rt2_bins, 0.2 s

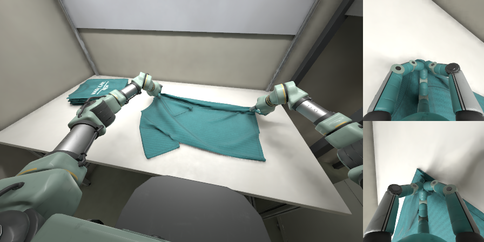R 732 -309 42, 58 0 -82, -80 20 -56, 2, tips 0 -10 143, 8 3 143, -8 4 143. L 811 314 36, 71 0 -71, 61 -50 61, 1, tips 0 10 143, 5 -4 142, -7 -4 143. Base. Camera 108 15 492, 70 14 -70, 19 -98 0

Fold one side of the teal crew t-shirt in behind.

0 128 128 128 128 128 128 211 128 128 128 128 128 128 128 128 128 131 128 127 128 128 128 213 128 128 128 128 128 128 128 128 128 128 128 128
